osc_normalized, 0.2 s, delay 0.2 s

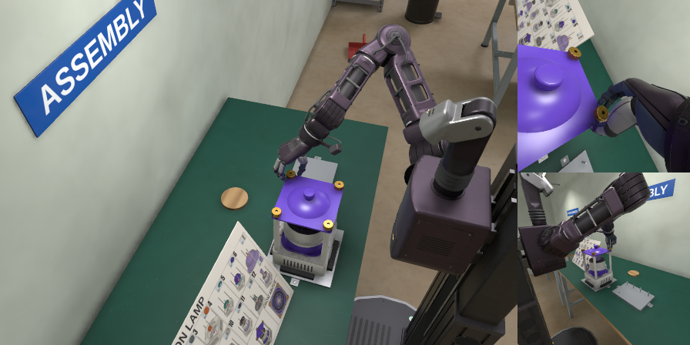R 408 -91 253, -1 -1 -100, 83 55 -1, 31, tips 13 17 104, 20 61 105, 6 61 105, -8 33 53, -17 32 48. Base. Camera 213 659 1124, 24 -62 -74, -95 -32 -3

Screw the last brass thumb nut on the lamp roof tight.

[-0.002, -0.011, -0.005, -0.002, 0.006, 0.606, 0.23, 0.000, 0.000, 0.000, 0.000, 0.000, 0.000, 0.000, 0.000, 0.000, -0.006, -0.003, 0.008, -0.002, 0.007, 0.008, 0.000, 0.000, 0.000]
